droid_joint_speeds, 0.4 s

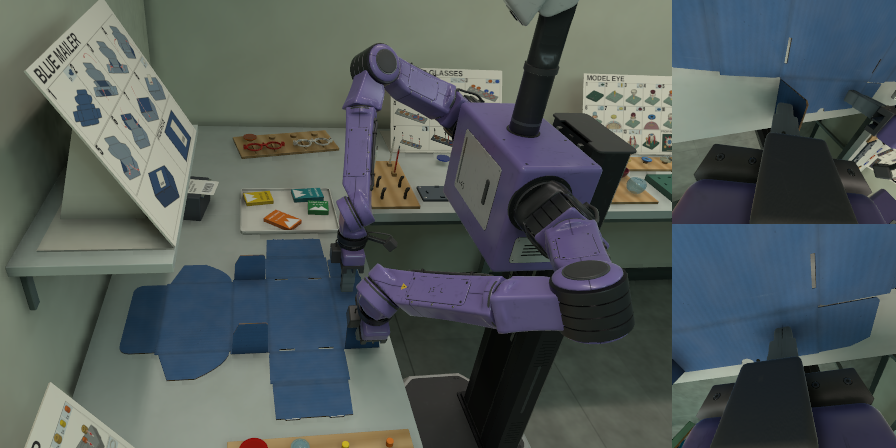R joints 121 -2 43 107 -49 -47 95, 389 6 835, 1 0 -100, -2 -100 0, 0. L joints 130 67 30 126 -54 -53 51, 392 206 875, -1 -42 -91, -1 -91 42, 0. Torso joints 738. Base. Camera 625 988 1661, -16 -82 -54, -99 15 8

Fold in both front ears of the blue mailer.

[0.01, 0.00, 0.01, 0.01, 0.01, -0.01, 0.00, 0.95, -0.10, -1.01, 0.06, -0.03, -0.38, 0.16, 0.96, 1.00, -0.004, 0.000, 0.000, 0.000]
